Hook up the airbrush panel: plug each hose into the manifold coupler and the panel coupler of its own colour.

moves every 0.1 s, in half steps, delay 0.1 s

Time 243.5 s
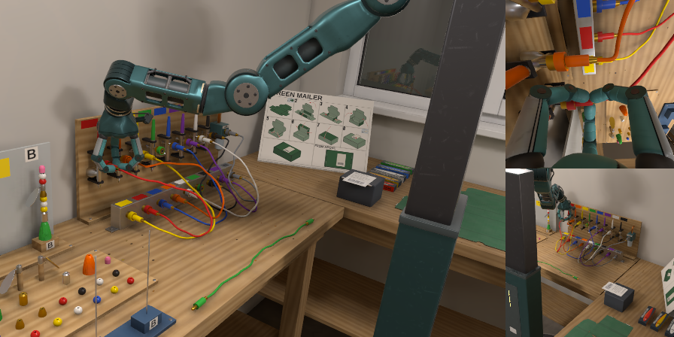C519 R429604513501600500540499408007t500490635i508504635m486508636e502546499

Rt500499500i501500500m501500500
R500500497t500498500i501501500m501500500
Rt500498499i502501499m500500499
Rt500498499i502501499m499500499
Rt500490500i510506500m494504499
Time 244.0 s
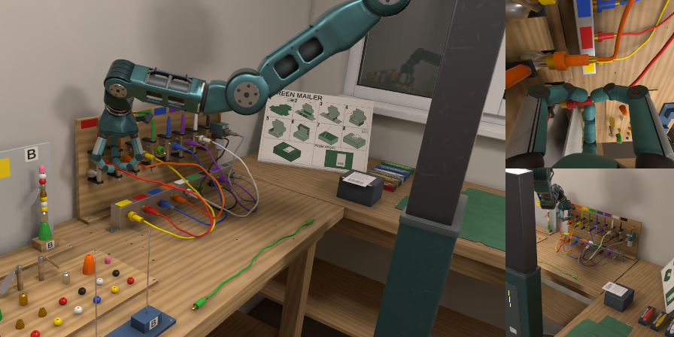C519 R429604513501600500540499408012t500487636i509505635m484509637e502545499

Rt500487501i513507501m492505499
Rt500487501i512507502m494503500
Rt500496500i505503501m499500500
Rt500501500i500500501m502499500
hold
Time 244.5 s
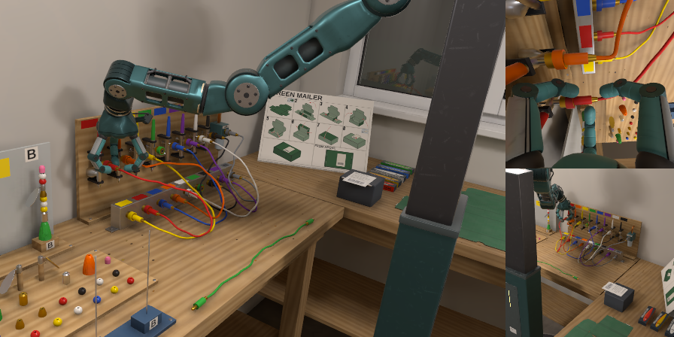C519 R429604512501600500540499408036t500473636i522513636m477513636e502545499

R501498501m502499500
R503494500
R509488494
R518480487
R533476479500502500500
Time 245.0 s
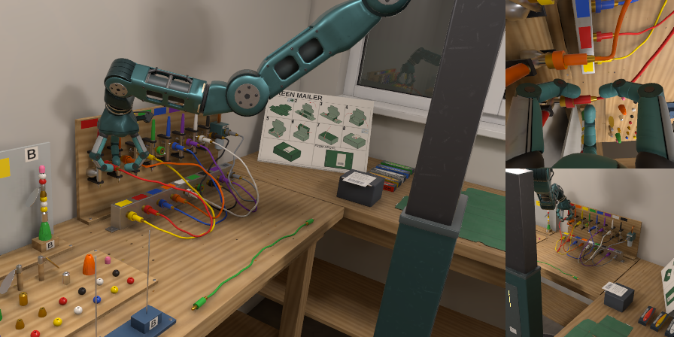C519 R430602512501600500540499408031t500476636i521512637m480512636e503546499

R548474469501508499500
R569480471501512499500
R591490484500514497500
R607500503500514497500
R614504525503514497500
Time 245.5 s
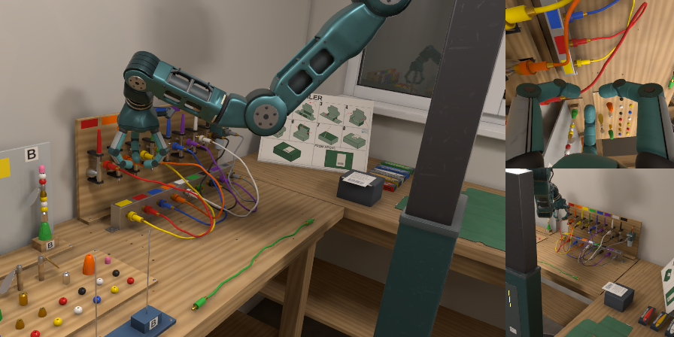C519 R446597506501600500533500406031t500476636i521512637m480512636e514556496

R617506539503514497500
R617506545500514497500
R616510546500514497500
R616514546503516497500
R614522545503522497500
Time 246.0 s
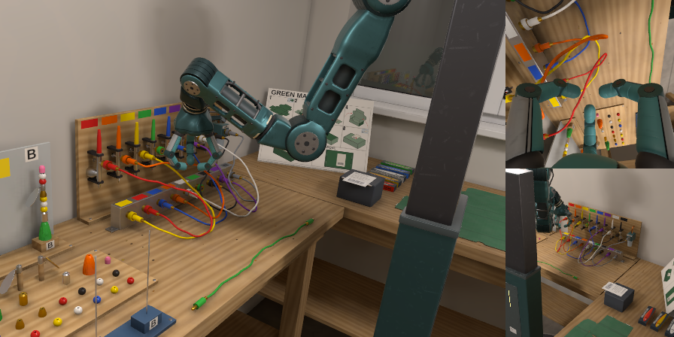C519 R477598516501600501521501402031t500476636i521512637m480512636e539569500

R610534543503530497500
R607546540504540499500
R604550540504546499500
R604552540503552500500
R604552540503558500500
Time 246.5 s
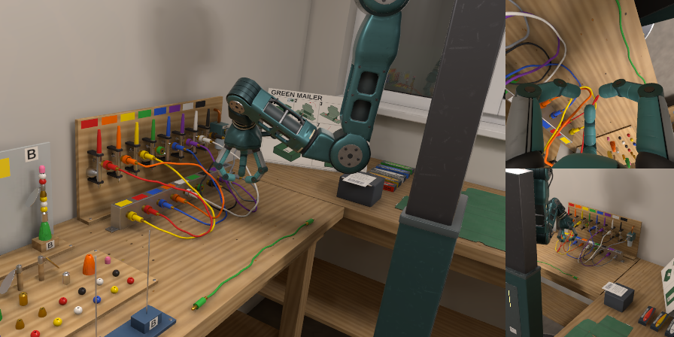C519 R507608527503600503489503401031t500476636i521512637m480512636e565573501

R604552540506564500500
R603550539506564500500
R600548539506564500500
R593546535506564500500
R582542532506562500500
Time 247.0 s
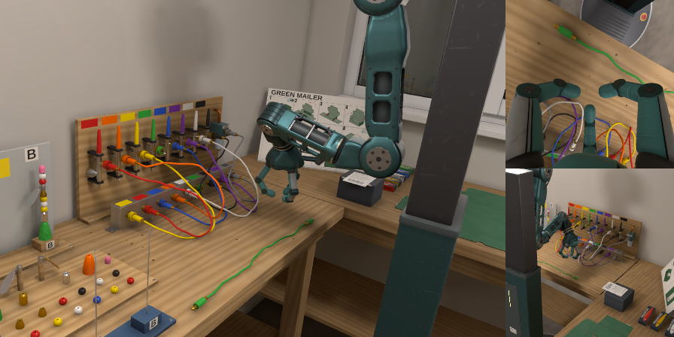C519 R535622538503600504436505423031t500476636i521512637m480512636e580571493

R569534527504558501500
R554526523503552500500
R538520516504540499500
R523514511504526499500
R508508506
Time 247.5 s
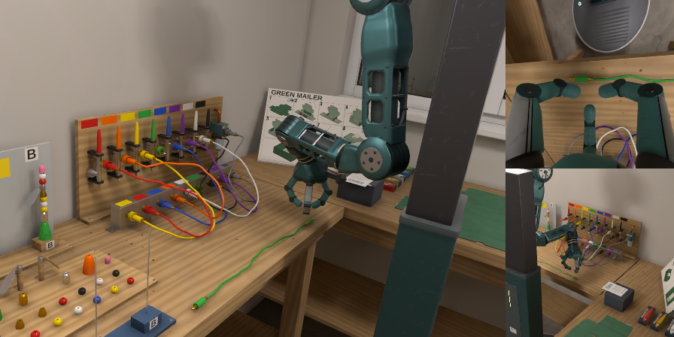C519 R551630544504600505408506461031t500476636i521512637m480512636e578571486

R501504501
R500502500500500500500
hold
hold
R506514497500502500500
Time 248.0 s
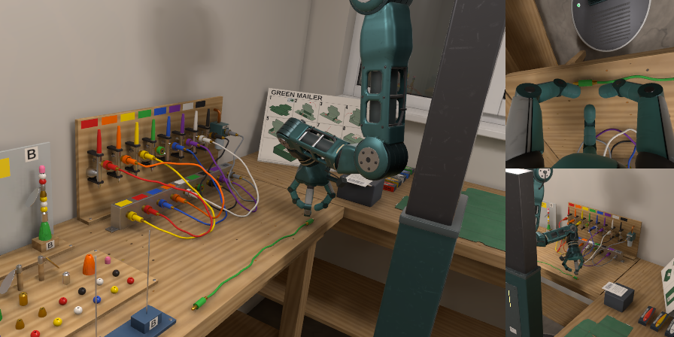C519 R554632545505600506405507469031t500476636i521512637m480512636e577571486

R511528494500504500500
R510534493500498500500
R504534496500492500500
R503530497500492500500
R501522499
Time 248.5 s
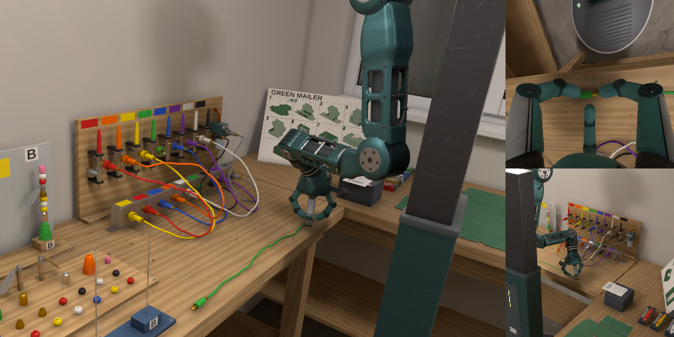C519 R555639544505600506406507467031t500476636i521512637m480512636e578570485

R500514500
R499506501
R500502500
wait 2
Rt500504501i496497500m504498501
hold
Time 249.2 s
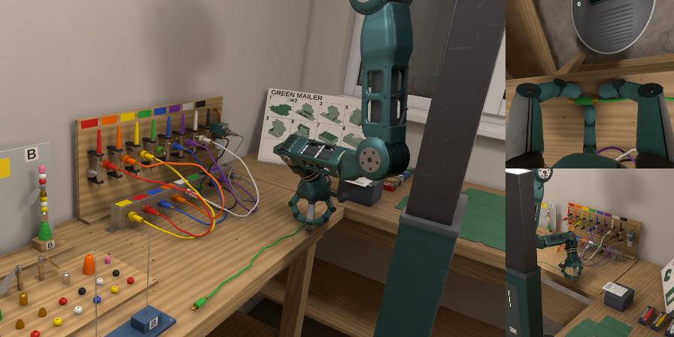C519 R555642544505600506406506466031t500476636i521512637m480512636e578570485

Rt500504500i495497500m504498500
Rt500504500i495497500m505497500
Rt500504500i495497500m505497500
Rt500504500i495497500m505497500
Rt500504500i495497500m501500500
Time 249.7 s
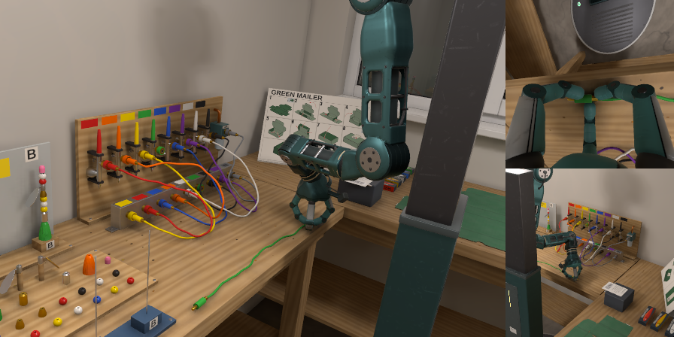C519 R555642544505600506406506466019t500481637i515508637m485509637e578570485

Rt500503497i495497496m506497496
Rt500507495i490494492m512493492
Rt500510493i487492489m516491488
hold
R500502500
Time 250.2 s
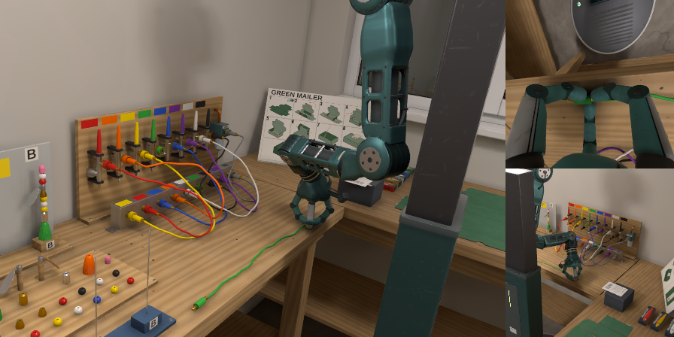C519 R555642544505600506406506466012t500485636i510506636m486508637e578570485

R500504500m516491489
R500506500m517490489
R500500500
R500490500
R499478501
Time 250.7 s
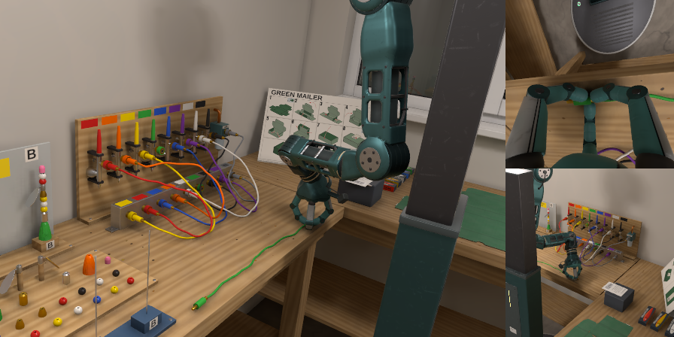C519 R555642544505600506406506466010t500487635i509505635m486508637e578570485

R499468501
R497458506500496500500
R490446513500488497500
R480434528500476497500
R464428546500462497500
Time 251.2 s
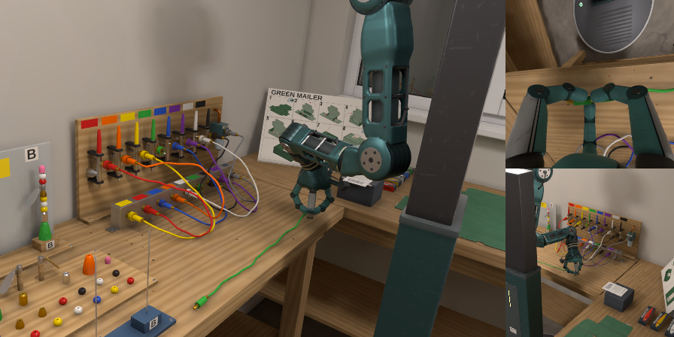C519 R554632545505600506408507462009t500487635i509505635m486508637e578570485

R454422562500454497500
R444418572499452496500
R437416579499452496500
R427420580499450496500
R419430577499448496500
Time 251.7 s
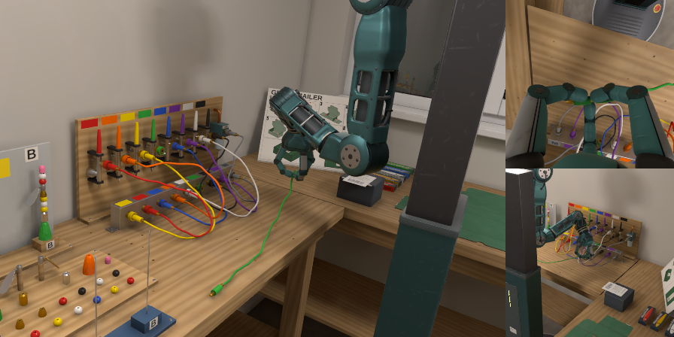C519 R541611562505600508430509429009t500487635i509505635m486508637e568573497

R410442574499446496500
R403448573499446496500
R398452570499448496500
R402462535500448497500
R414476475500448497500
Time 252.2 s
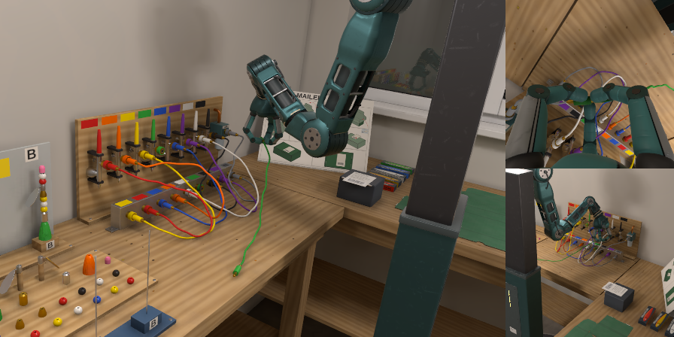C519 R517595582506599509473510404009t500488635i509505635m486508637e549569518

R437504436500448497500
R467542426499448496500
R489566443499448496500
R500572472499448496500
R501574490497460497500
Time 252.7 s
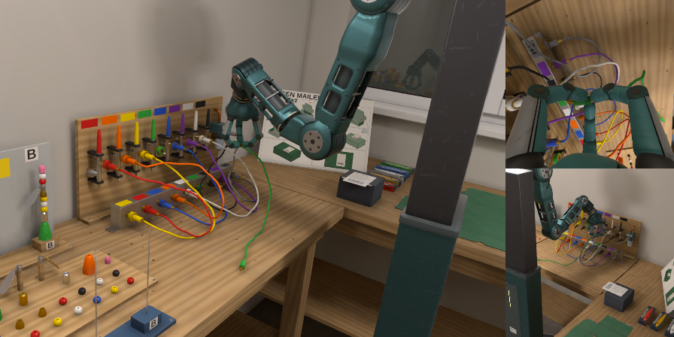C519 R502600571506599511522509403009t500488635i509505635m486508637e551571511

R500580500
R497582500
R496582499501500501500
R483576494
R465566490
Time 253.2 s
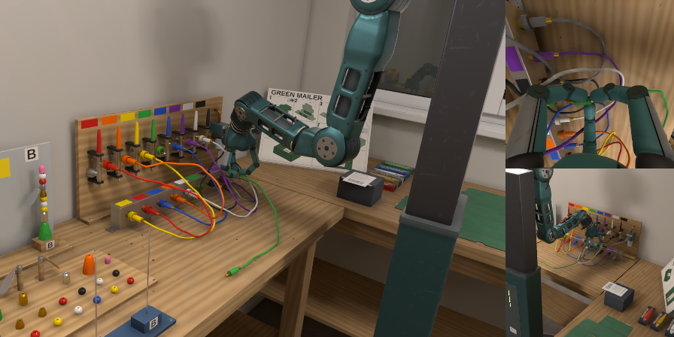C519 R502619569506599511539508408009t500488635i509505635m486508637e557572507

R451552487
R449538486
R456522487
R469510494
R482504498
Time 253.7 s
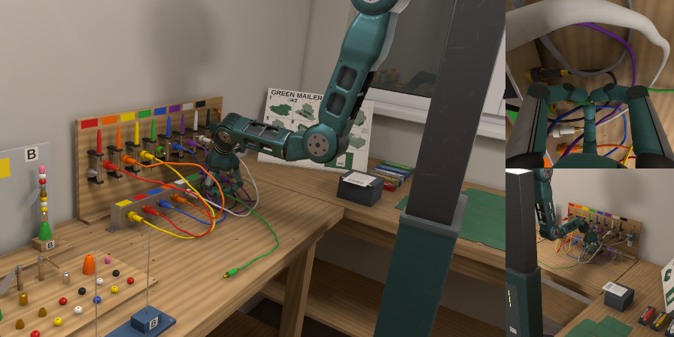C519 R490634566505599511539508408009t500488635i509505635m486508637e550571509

R490500501
R496500501
hold
hold
hold
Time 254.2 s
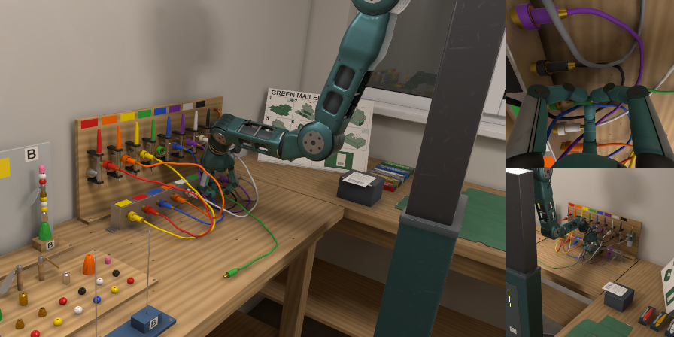C519 R488635566505599511539508408009t500488635i509505635m486508637e548571510

hold
R493502501
R486502506
R483502508
R482500510
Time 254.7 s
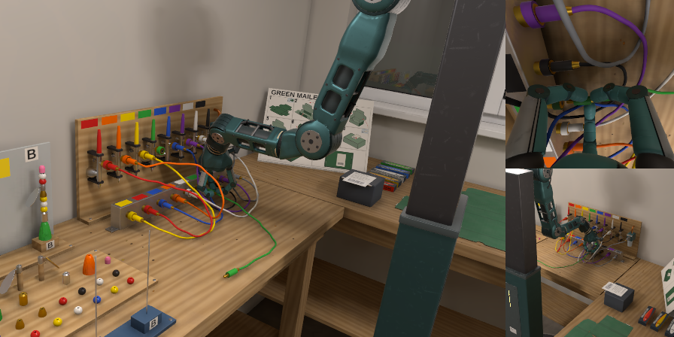C519 R486635567505599511539508408009t500488635i509505635m486508637e547570511

R482500510
R482498510501500501500
hold
R484496507
hold
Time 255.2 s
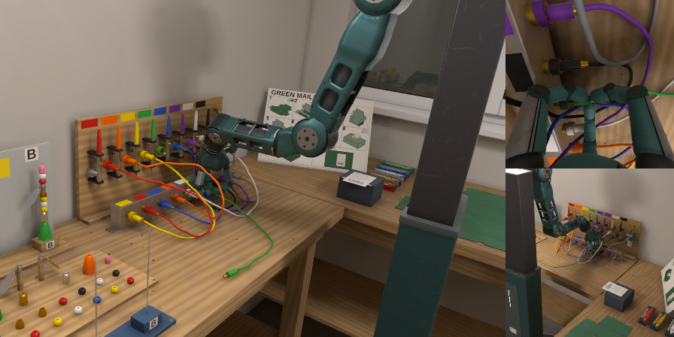C519 R484635568504599512539509408009t500488635i509505636m486508637e544569513

hold
hold
R479496510
R472494514501502501500t500513490i482490483m523486481
R470492515t500518485i476486475m529483473
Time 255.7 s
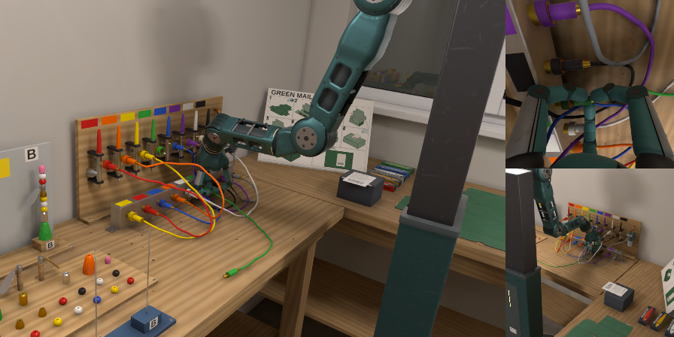C519 R484635569504599512539509408009t500488635i509505636m486508637e543569513

R465492518i476486474m530483472
R462492521500502500500t500518484m531482471
R457490522i476486473
R457490522
R459490521
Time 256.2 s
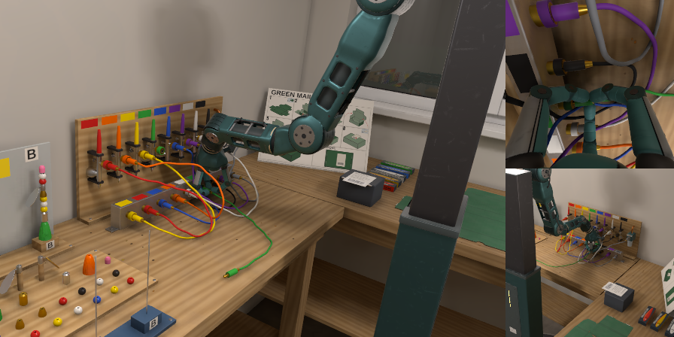C519 R483635569505599512538509408007t500490635i507504636m485508636e541568514

hold
Rt500518483m532481470
hold
hold
R474494511497496500500
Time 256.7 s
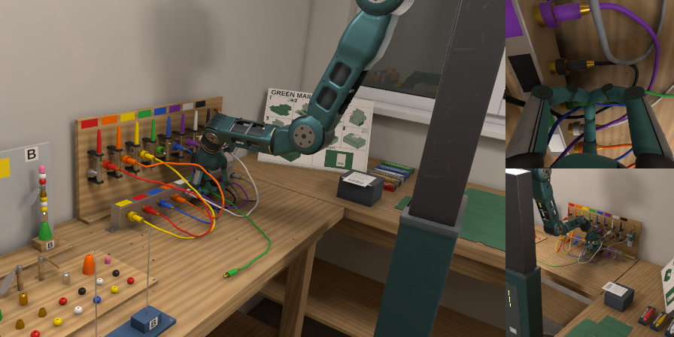C519 R482635569504599513537511408006t500491636i507504636m485509637e541568514

R486496506i475486472m533481470
R493500501
R497500497497498497500
R500500497
R501500496
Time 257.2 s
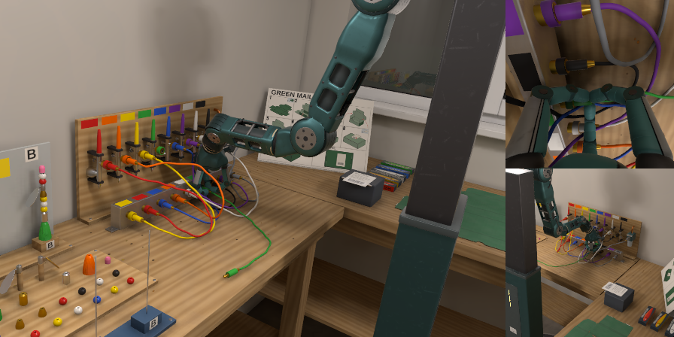C519 R482635569503599513539511408006t500491636i506503636m485509637e544569513

R503500494
hold
hold
R501500496t500516484i479488475m531482473
Rt500504493i491495488m518489486
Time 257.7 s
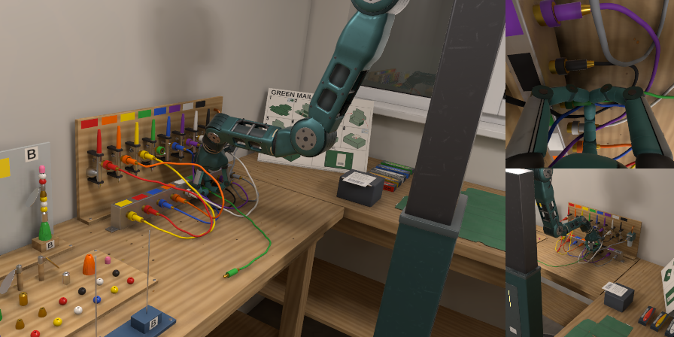C519 R482635569503599513539510408005t500491636i506503636m485509637e544569513

Rt500490499i508505498m501499497
Rt500485501i515509501m495503500
Rt500485502i516509502m494503501
Rt500488502i512507502m493504501
Rt500491501i504502500
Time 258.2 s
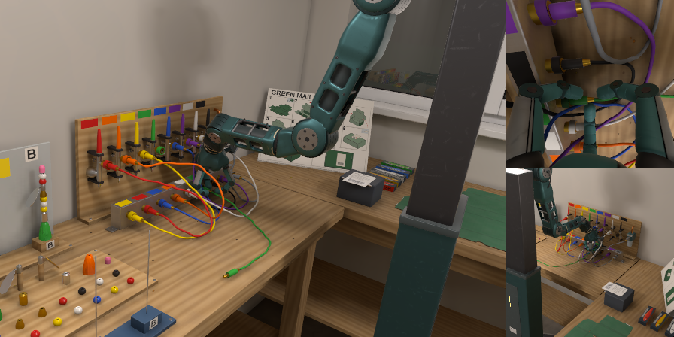C519 R483635568503599512539510408027t500479636i519511636m482511636e544569513

R493502504t500493501m495503500
Ri498499500
Rm496502501
R493500504m496502502
R493496504t500495503
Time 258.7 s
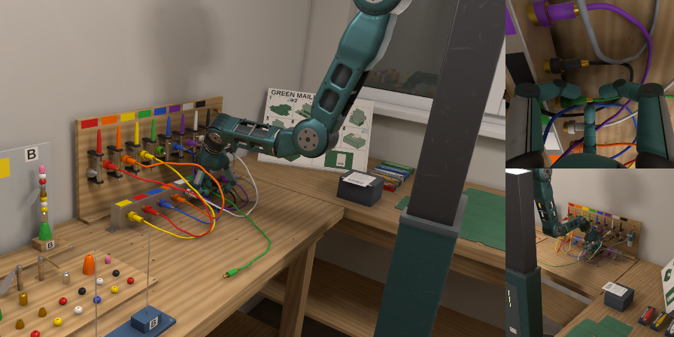C519 R484635568503599512538510408031t500476635i521512636m480512635e544569512

R496488501m496502503
R501474499
R511456492m500500501
R523440486t500503500m503498499
R530426479499496499500t500505499
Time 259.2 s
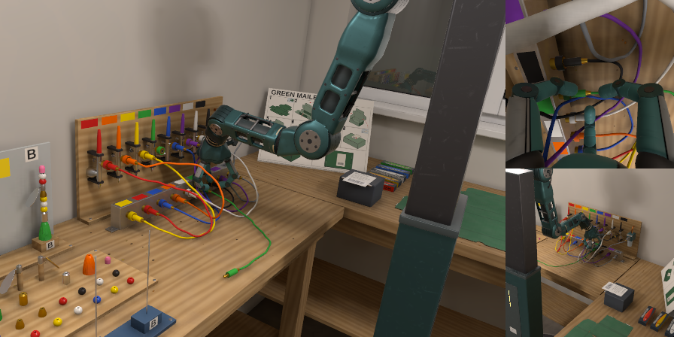C519 R485628567504599512539510408036t500471638i520512636m477514638e546570511

R533412473499490499500
R531412452496486499500
R527422422496486499500t500501499
R522440400496486499500
R518460384494486497500
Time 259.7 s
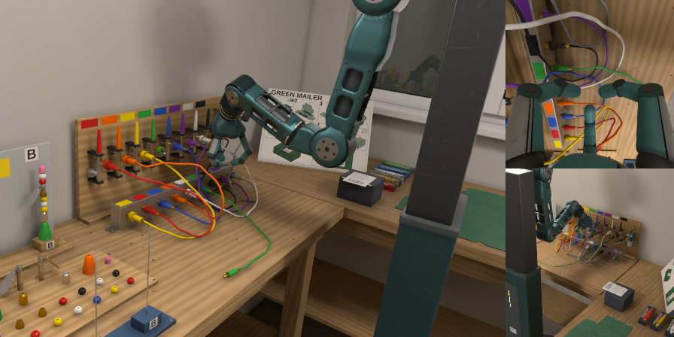C519 R493606553502599511548508413031t500476637i520512636m479512637e555572506

R516482377494486497500
R516502374496486499500
R516522377494486500500
R518540381494488500500
R519552386494488500500
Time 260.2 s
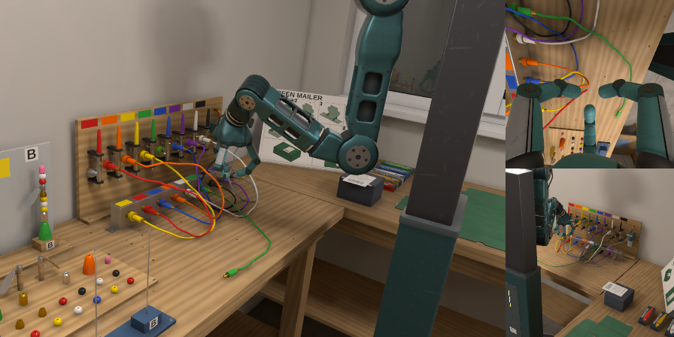C519 R498605521502600508559505420031t500477636i520512636m479512637e567573500

R519558386494486500500
R519558386494486500500
R519558386494486500500
R519556391494486500500
R516554400494486500500
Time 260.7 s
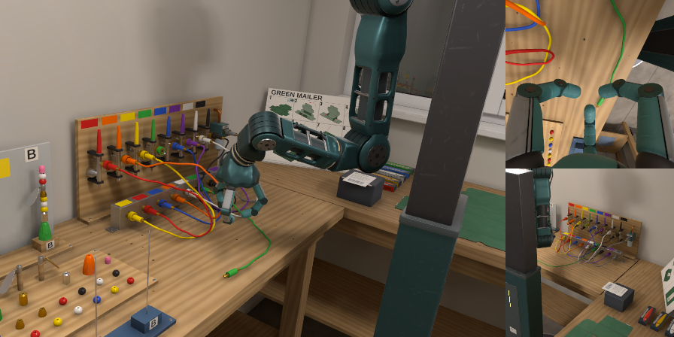C519 R503619490501600505569503428031t500477636i520512636m479512637e573572504

R515546412494486500500
R512540427494486500500
R509530441496486501500
R506522458496486501500
R506514475496488501500
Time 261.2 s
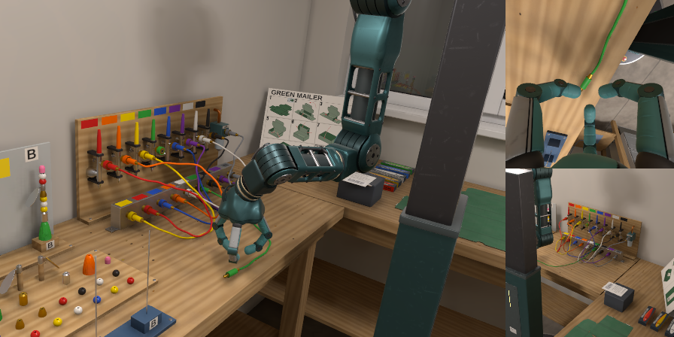C519 R506629471500600502577501436031t500477636i520512636m479512637e568573503

R503510489
hold
hold
hold
R500514511499502499500
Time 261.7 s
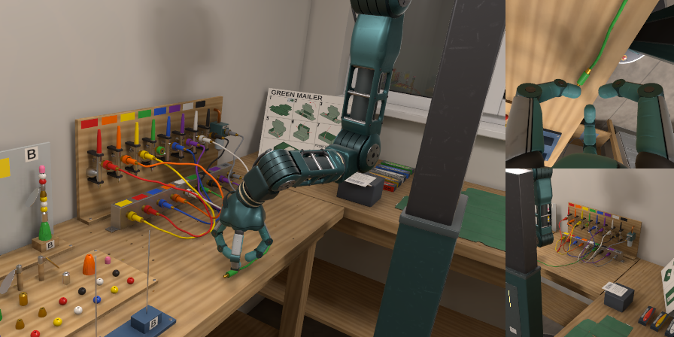C519 R507632468500600500580500441031t500477636i520512636m479512637e568573504

R501528521499504499500
R503536520500506500500
R501536513
R500530506
R499522501500502500500
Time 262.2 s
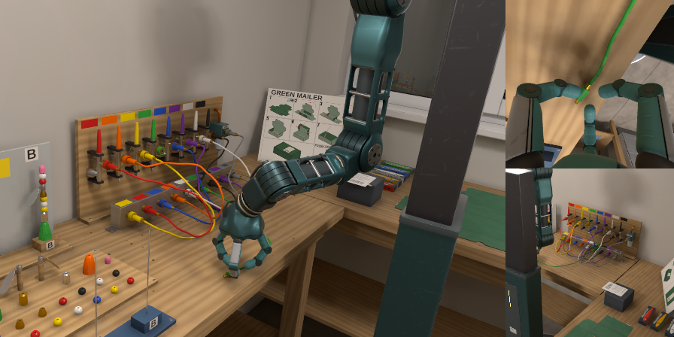C519 R507639472500600500578500438031t500477636i520512636m479512637e569573504

R499514499
R499508499
hold
hold
hold
Rt500504500i496498500m505497500
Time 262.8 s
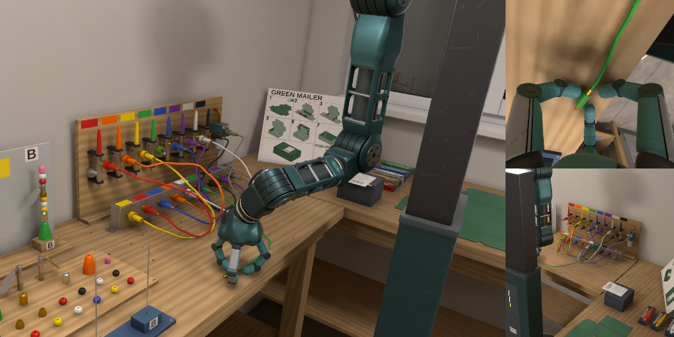C519 R507642471500600500578500437031t500477636i520512636m479512637e569573504

hold
Rt500504500i496498500
Rt500504500i496498500m505497499
Ri496498500m505497499
Rt500504500i496498500
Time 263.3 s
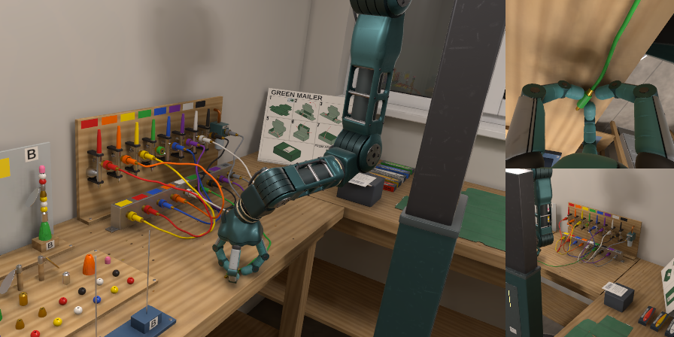C519 R507642471500600500578500437020t500481636i516509636m485509637e569573504

Rt500498500i496498500m499500500
Ri496498500
Ri496498500
Ri496497500
Ri496497500
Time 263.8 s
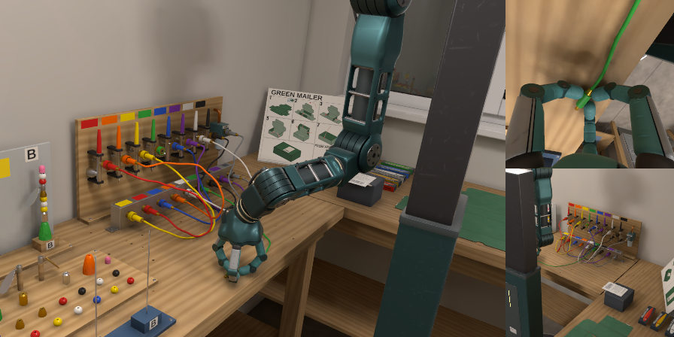C519 R507642472500600500578500437016t500480637i510506637m486508636e569573504

Rt500502499i499500499m501500499
Rt500505498i496498496m505497497
Rt500507496i494497494m507496495
Rt500505498i496497496m505497497
R500502500t500505497i495497496
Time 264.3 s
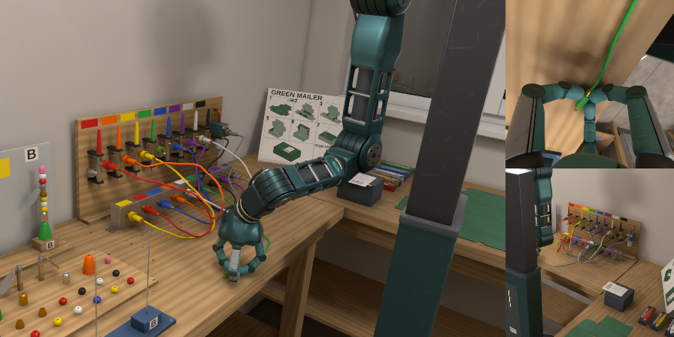C519 R507642472500600500578500437010t500482636i507504635m489507634e569573504

R500504500t500506497i494497496m505497497
R500506500t500507496i494496495
R500500500i493496495m506497496
R500490500t500508496i493495495m506496496
R500478500i492495494m507496495
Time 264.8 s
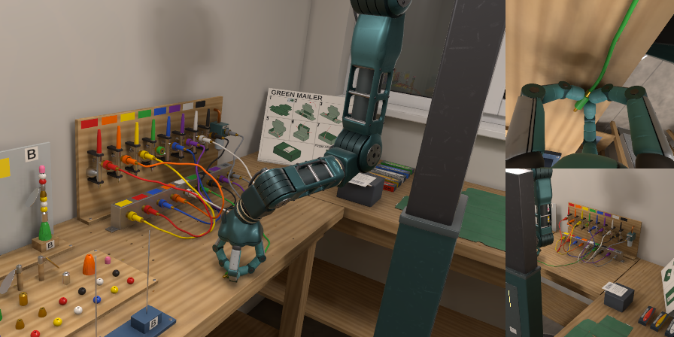C519 R507642472500600500578500437009t500482635i507504635m489506634e569573504

R500468503
R499460510500508500500t500509495i493495493
R494448523500522500500
R490440544500532500500
R484440566501536499500i493494493
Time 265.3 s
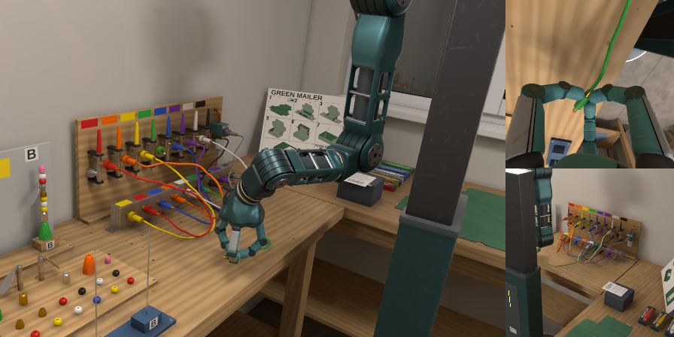C519 R506631475500600499571500429008t500482636i506504635m490506634e570573504

R478438586501536499500i492494492m507496494
R475436603501536499500i492494492
R474436613500536500500i492494492
R472436614501536499500i493494492
R471436616503536500500i493494492
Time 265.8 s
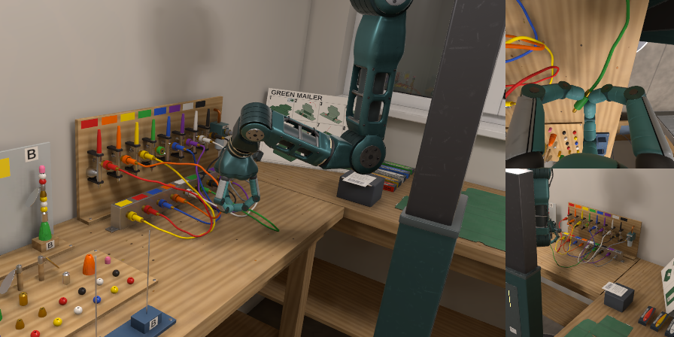C519 R500614501501600498543498410008t500482636i506503635m490506634e570573502

R468438616503536500500t500510494i493493492
R454440607501536499500i493493493
R429442590503536497500i493493493
R406456576503536497500i493493493
R395480570503536500500i493493493
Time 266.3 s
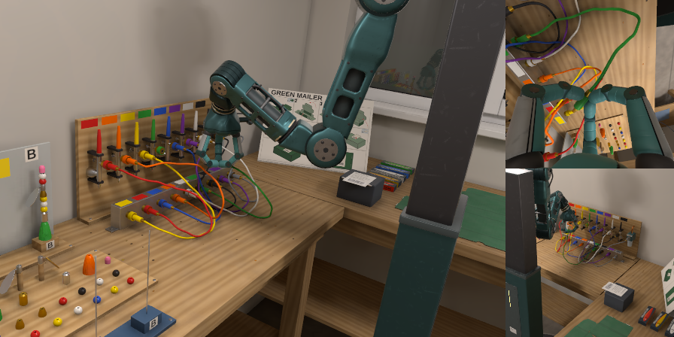C519 R487598528501600498511498401007t500482635i506503635m490505634e549571502

R399504566503538500500i493493493
R413522555503536500500i493493493
R430528543501536499500i494493493
R445524535501536501500i494492493
R457516525501536501500i494492493
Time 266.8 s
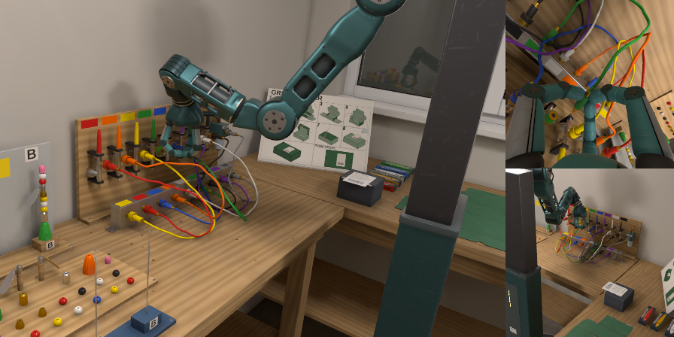C519 R464602543503600498476499403007t500482635i506503635m490505634e522561511

R472510517503536500500i494492493m506495495
R483504511503528500500i494492493m506495495
R491502506500514500500i494492493m506495495
Ri494492492m506495494
R500500500i494492492m506495494
